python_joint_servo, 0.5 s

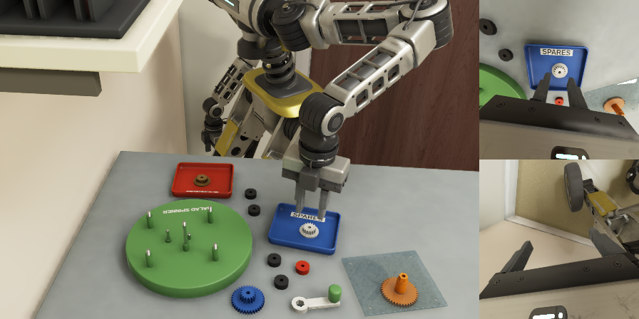R joints -42 9 -1 83 9 -41 0, 42 -271 459, 0 0 -100, 0 100 0, 110. L joints 58 120 -77 111 -80 71 28, 206 552 903, 0 0 -100, -60 80 0, 33. Torso joints 377. Base. Camera 660 1136 1532, -37 -73 -58, -89 45 0
right.servo_j([-0.731, 0.161, -0.024, 1.447, 0.162, -0.714, 0.004])
right.gripper.move(0.110)
left.servo_j([1.013, 2.096, -1.343, 1.933, -1.400, 1.234, 0.488])
left.gripper.move(0.033)
torso.move(0.377)
base.move(0.000, 0.000, 0.000)

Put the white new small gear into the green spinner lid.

left.servo_j([1.004, 2.086, -1.367, 1.936, -1.415, 1.201, 0.498])
